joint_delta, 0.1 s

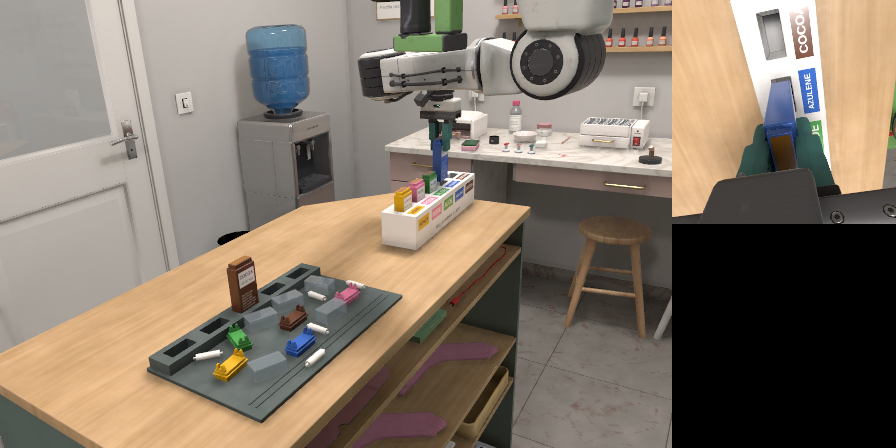R joints -8 84 87 73 -84 -91 7, 818 -293 190, 0 0 -100, -95 -31 0, 23. Torso joints 526. Base. Camera -157 830 531, 74 -58 -35, -63 -77 -6

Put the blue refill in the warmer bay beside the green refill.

R501496501500503503494477 B500500500
